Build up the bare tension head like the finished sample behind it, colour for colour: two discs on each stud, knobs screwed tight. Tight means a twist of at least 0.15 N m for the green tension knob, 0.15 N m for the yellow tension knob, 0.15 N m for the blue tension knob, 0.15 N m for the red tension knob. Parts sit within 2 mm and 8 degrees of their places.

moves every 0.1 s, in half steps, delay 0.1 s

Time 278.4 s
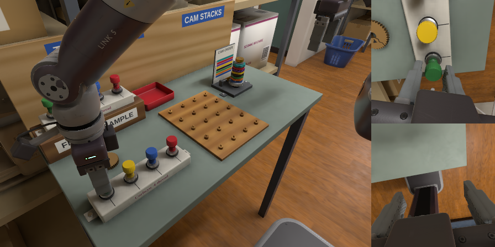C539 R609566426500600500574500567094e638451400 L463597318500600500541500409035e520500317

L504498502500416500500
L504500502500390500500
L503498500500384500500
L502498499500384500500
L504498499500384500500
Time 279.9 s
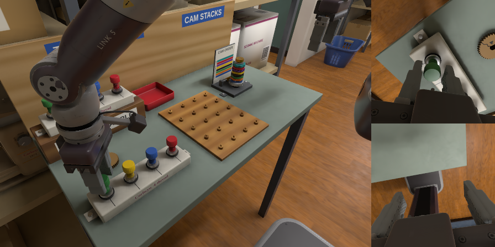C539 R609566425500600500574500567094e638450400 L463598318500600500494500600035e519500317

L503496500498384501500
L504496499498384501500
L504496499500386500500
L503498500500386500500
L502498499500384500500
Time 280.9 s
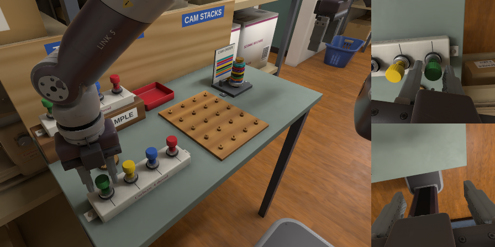C539 R609566425500600500574500567094e638451400 L463598319500600500416500446035e519500317

L503498500500428500500
L503498498500470500500
hold
L503498500501500502485
hold
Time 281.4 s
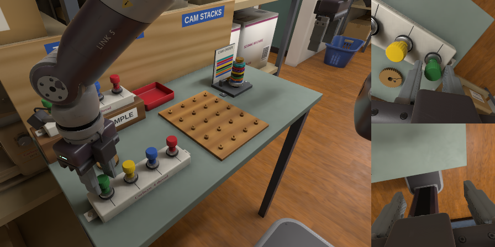C539 R609566425500600500574500567094e638451400 L463597318500600500455500410035e519500317

hold
hold
L503496500500506500500
L503496500500542500500
L503496500500584500500
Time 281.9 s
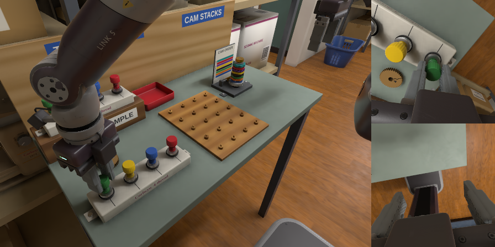C539 R609566425500600500574500567094e638451400 L463598318500600500451500413024e519500317

L503496500500608500500
L503496500500614500500
L503496500500616500500
L503496500500616500500
L503496500501616502500
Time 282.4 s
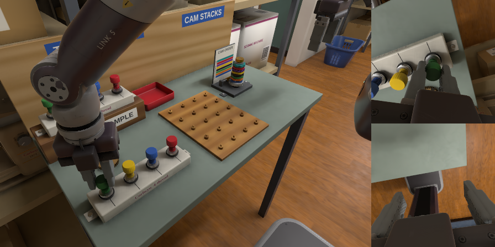C539 R609566425500600500574500567094e638451400 L463598318500600500400500491024e519500317

L503496500501616502500
L503496500500616500500
L503496500500616500500
L501496502500616500500
L501496502500616500500
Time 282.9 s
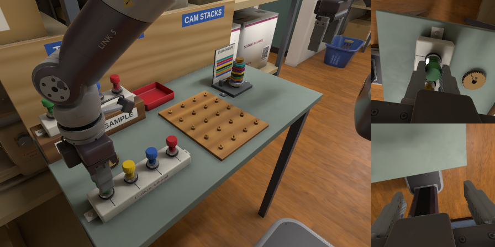C539 R609566425500600500574500567094e638451400 L463598318500600500442500581024e519499317

L501496502502616499500
L501496502502616499500
L501496502500616500500
L501496502501616502500
L501496502501616502500
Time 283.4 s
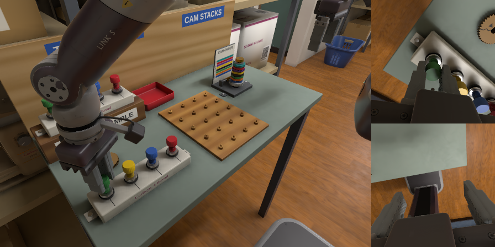C539 R609566425500600500574500567094e638451400 L463598318500600500541500591024e519500317

L501496502501616502500
L501496502500616500500
L502498503500614500500
L502496503502614499500
L502496503503616500500
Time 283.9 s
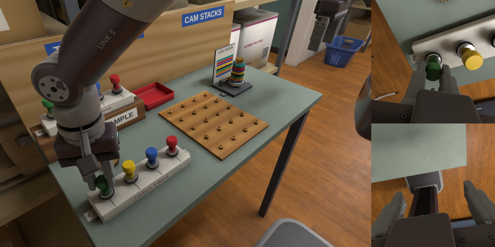C539 R609566425500600500574500567094e638451400 L463598318500600499599500512024e519499317

L502498503503616500500
L502498503501616502500
L502498503501616502500
Re500498500 L502498503501612502500e504506499
L504498502500574500500
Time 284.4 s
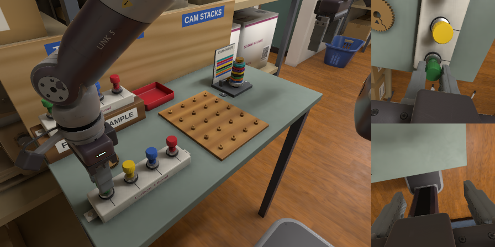C539 R609566425500600500574500567094e638451400 L463598318500600500561500421024e519499317

L504498502502532499500
hold
hold
L504496502501498502510
hold
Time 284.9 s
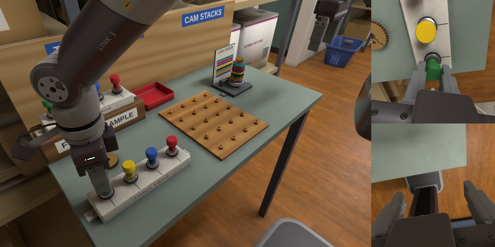C539 R609566425500600500574500567094e638450400 L463598318500600500540500408027e519500317

L503498500500494500500
L502498499500458500500
L502498499500414500500
L503498500500390500500
L503498500500384500500
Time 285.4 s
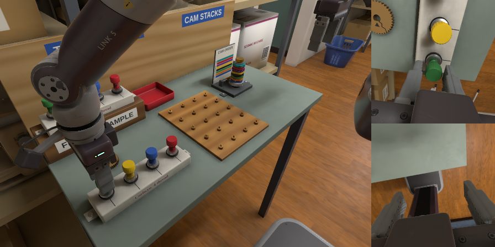C539 R609566425500600500574500567094e638450400 L463598319500600500573500431034e519500317

L503496500500384500500
L504496499500384500500
L504498499500384500500
L503498500500384500500
L503498500500384500500
